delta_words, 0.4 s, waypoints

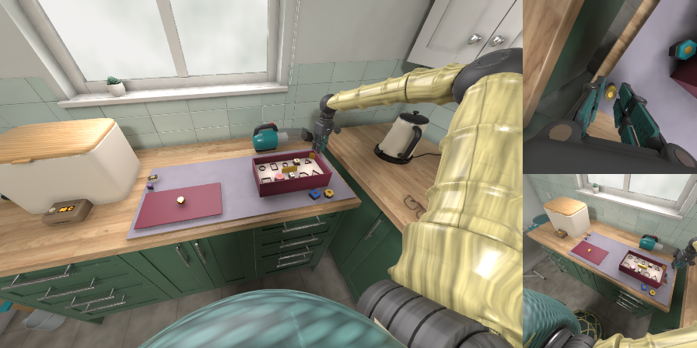R 309 534 804, 0 100 0, -86 0 -50, 26. Base. Head -20 42. Camera 582, 0 67 74, 100 0 0

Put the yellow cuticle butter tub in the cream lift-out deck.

R down 8 tipaway 0 B500500500
